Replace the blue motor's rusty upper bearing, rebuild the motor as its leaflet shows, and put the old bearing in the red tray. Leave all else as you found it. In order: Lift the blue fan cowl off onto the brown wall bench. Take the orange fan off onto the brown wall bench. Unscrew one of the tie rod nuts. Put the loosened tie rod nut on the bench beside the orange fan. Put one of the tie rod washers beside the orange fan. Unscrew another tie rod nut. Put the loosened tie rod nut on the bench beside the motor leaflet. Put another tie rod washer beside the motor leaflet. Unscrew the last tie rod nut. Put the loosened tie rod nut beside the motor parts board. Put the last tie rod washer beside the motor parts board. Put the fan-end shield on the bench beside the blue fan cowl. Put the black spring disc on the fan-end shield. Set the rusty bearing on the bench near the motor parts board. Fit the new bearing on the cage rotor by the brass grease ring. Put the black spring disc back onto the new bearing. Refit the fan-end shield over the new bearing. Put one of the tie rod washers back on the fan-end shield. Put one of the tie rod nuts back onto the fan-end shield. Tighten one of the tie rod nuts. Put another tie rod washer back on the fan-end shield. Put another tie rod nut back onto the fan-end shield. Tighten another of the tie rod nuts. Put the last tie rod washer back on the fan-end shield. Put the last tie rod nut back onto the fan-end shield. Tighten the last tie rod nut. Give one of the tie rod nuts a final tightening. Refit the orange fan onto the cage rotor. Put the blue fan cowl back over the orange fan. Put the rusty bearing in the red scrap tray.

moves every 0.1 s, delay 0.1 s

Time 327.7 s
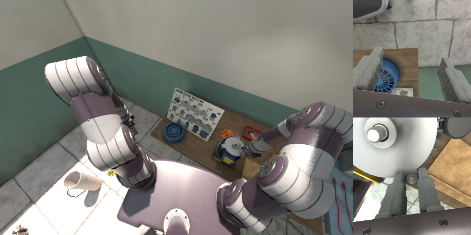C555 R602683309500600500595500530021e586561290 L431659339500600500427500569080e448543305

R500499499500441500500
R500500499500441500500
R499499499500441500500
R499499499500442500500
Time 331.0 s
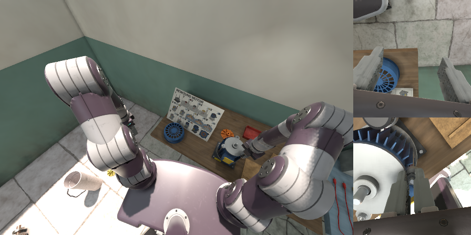C555 R602683309500600500539500408012e586561290 L431659339500600500427500569080e448543305

R500500499500558500500
R500500499500558500500
R500500499500558500500
R500500499501559500500
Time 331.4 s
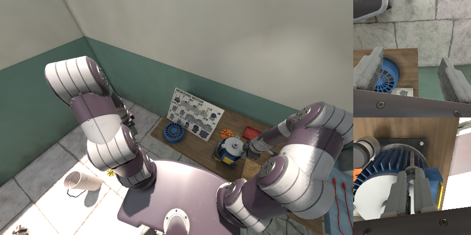C555 R602683309500600500457500410012e586561290 L431659339500600500427500569080e448543305

R500500499501559500500
R500500499500559500500
R500500499500559500500
R500500499501559500500
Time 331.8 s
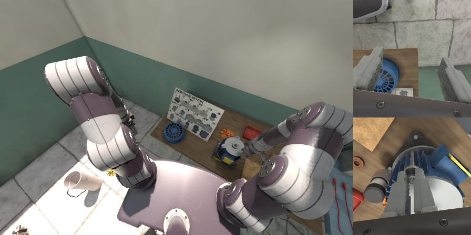C555 R602683309500600500403500475012e586561290 L431659339500600500427500569080e448543305

R500500499501559500500
R500500499501559500500
R500500499500558500500
R500500499500559501500
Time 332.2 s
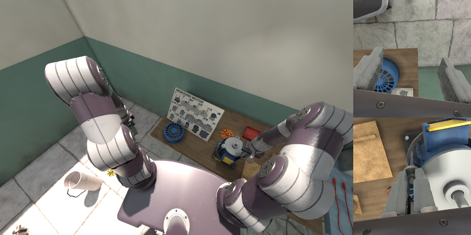C555 R602683309500600500419500559012e586561290 L431659339500600500427500569080e448543305

R500500499501559501500
R500500499501558500500
R500500499501558500500
R500500499501559500500
